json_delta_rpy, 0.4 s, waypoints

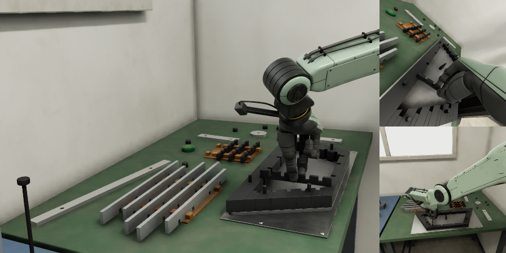R 606 222 62, -4 -3 -100, -16 -99 3, 2, tips 20 45 148, 31 66 150, 8 67 149, -14 51 68. Base. Camera 535 1174 417, 31 -92 -25, -95 -31 -4

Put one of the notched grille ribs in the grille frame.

{"arm": {"position": {"x": 0.7, "y": -5.3, "z": -2.3}, "rotation": {"roll": 0.0, "pitch": -1.2, "yaw": 0.1}, "grip": 0.00, "thumb": {"thumb_x": 2.0, "thumb_y": 15.1, "thumb_z": -5.3}, "index": {"index_x": -2.0, "index_y": -9.1, "index_z": -2.8}, "middle": {"middle_x": -0.1, "middle_y": -6.4, "middle_z": -3.3}, "ring": {"ring_x": 0.0, "ring_y": 0.0, "ring_z": -0.1}}, "base": {"forward": 0.1, "left": 0.0, "turn_left": 0.0}}
